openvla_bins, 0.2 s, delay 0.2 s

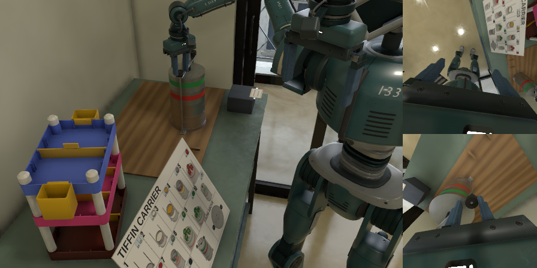R -74 -231 1356, 1 80 60, -75 40 -53, 36. L 201 -84 663, 1 80 60, -67 -44 60, 110. Base. Camera 916, -1 -80 -60

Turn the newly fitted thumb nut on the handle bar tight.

128 128 128 128 184 170 49 128 128 128 128 128 128 255 128 128 128
